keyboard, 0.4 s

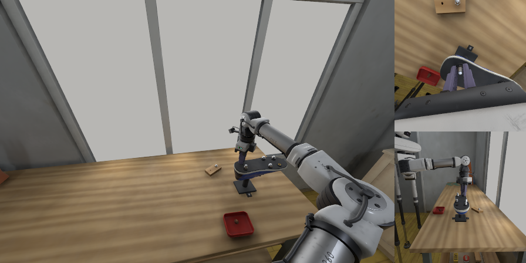R 222 449 511, 1 100 0, 65 0 76, 15. Base. Camera 628, 0 49 87, 100 0 0

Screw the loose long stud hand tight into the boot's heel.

> e44 x15
